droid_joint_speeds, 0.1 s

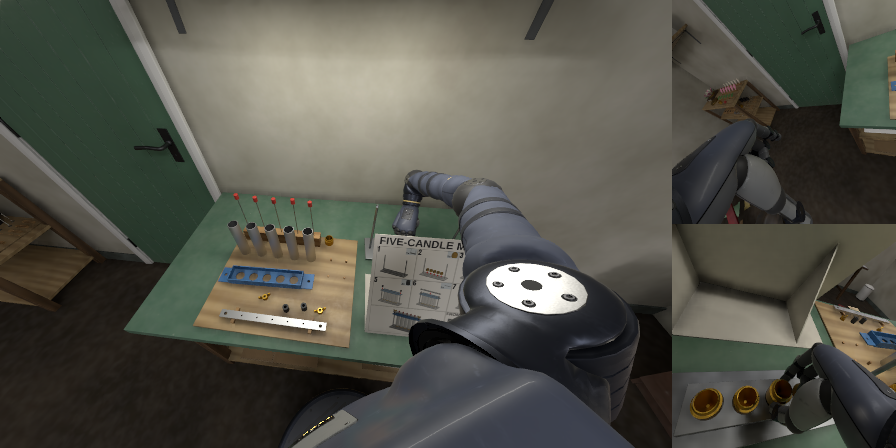R joints 59 57 -92 35 119 -98 -136, 376 -556 48, -24 -9 -97, -38 92 0, 16, tips 15 26 124, 15 68 125, 7 45 62, -10 43 56, -22 42 50. L joints 2 79 45 114 85 -102 16, 390 469 463, 0 0 -100, -100 0 0, 72, tips 15 12 123, 16 -105 124, 6 -43 74, -10 -40 66, -22 -39 60. Torso joints 758. Base. Head -35 47. Camera 115 -46 689, 56 -39 -73, -57 -82 0

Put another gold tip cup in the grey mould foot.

[-0.02, -0.02, 0.01, -0.01, 0.00, 0.02, 0.00, 0.99, 0.000, 0.000, 0.000, 0.000, 0.000, 0.000, 0.000, 0.000, 0.000, 0.000, 0.000, 0.000, 0.000, 0.000, 0.000, 0.00, -0.01, 0.01, 0.01, 0.00, -0.01, 0.00, 0.25, 0.000, 0.000, 0.000, 0.000, 0.000, 0.000, 0.000, 0.000, 0.000, 0.000, 0.000, 0.000, 0.000, 0.000, 0.000, 0.000, 0.000, 0.000, 0.00, 0.00, 0.00]
